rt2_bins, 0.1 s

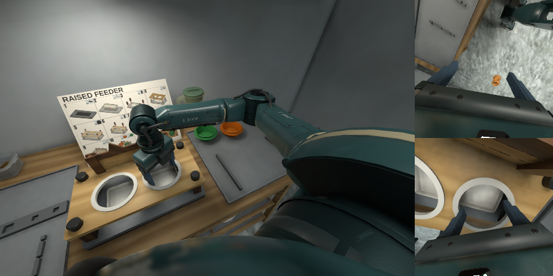R 427 -106 113, -1 -1 -100, 34 -94 0, 84. L 238 411 277, 1 0 -100, -98 -18 -1, 110. Base. Head -36 42. Camera 96 -50 534, 60 -44 -67, -59 -81 0

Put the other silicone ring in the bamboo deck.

0 128 128 130 128 128 128 29 128 128 128 128 128 128 0 128 128 128 128 128
